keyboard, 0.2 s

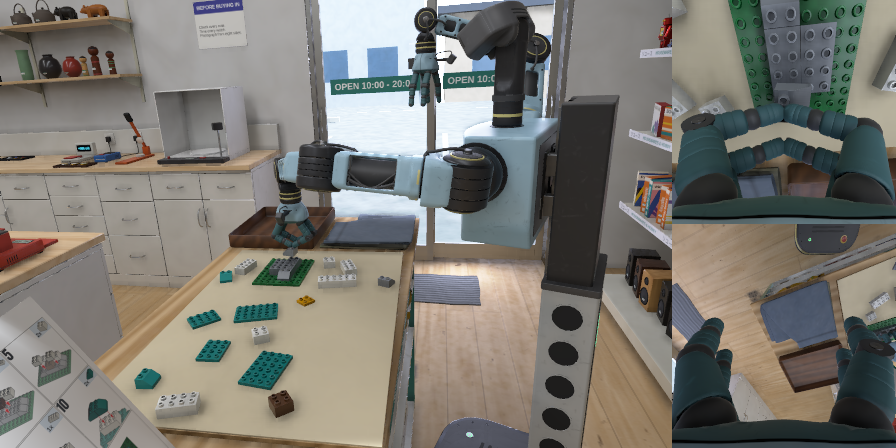R 265 92 1426, 0 100 0, -53 0 -85, 112, tips 19 -66 131, 19 66 131, -19 66 131, -19 -66 131. L -139 451 1181, 0 100 0, -96 0 30, 0, tips 19 6 109, 19 -7 109, -19 -5 108, -19 6 108. Base. Camera 518, -2 31 95, 100 6 0

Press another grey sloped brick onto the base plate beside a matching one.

L> a11 s10 q14
